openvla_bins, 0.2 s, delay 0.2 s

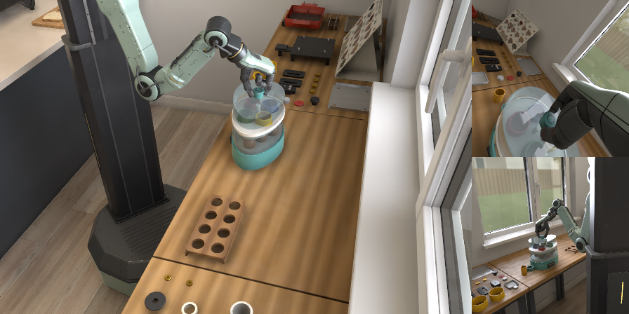R 72 -211 1415, 3 75 66, 98 -17 14, 13, tips 20 35 148, 21 80 150, 8 54 76, -14 52 67. Base. Camera 957, -1 -78 -63

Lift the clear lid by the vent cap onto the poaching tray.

128 128 128 128 128 128 0 128 128 128 128 128 128 128 128 128 128 128 128 128 128 128
